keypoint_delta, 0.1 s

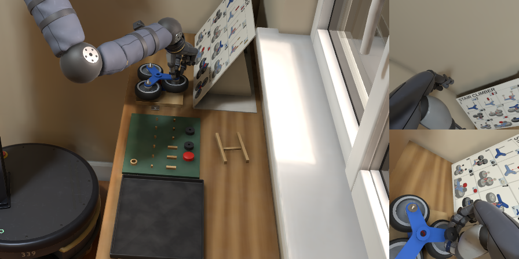R 22 978 1483, -1 100 0, 43 0 90, 19, tips 15 30 124, 24 64 125, 6 63 125, -10 40 58, -21 40 53. L 102 503 1655, 0 100 0, -97 0 -24, 96, tips 15 12 123, 21 -106 124, 4 -106 125, -13 -107 122, -28 -104 102. Camera 1815, 5 63 78, 100 -8 0

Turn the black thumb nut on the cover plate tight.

R500500501500500519503500481t501513496i499494498m501496498r500501499l500501499 L500500500
